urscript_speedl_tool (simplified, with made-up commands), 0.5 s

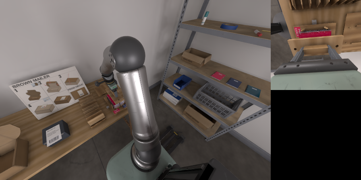R -178 550 498, 4 100 3, -61 0 79, 79. Base. Camera 1490, 0 72 69, 100 0 0

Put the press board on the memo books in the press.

speedl(in_tool([0.002, -0.002, 0.018, 0.00, 0.00, 0.00]), a=5)
rq_move(94)
set_base([0.000, 0.000, 0.000])
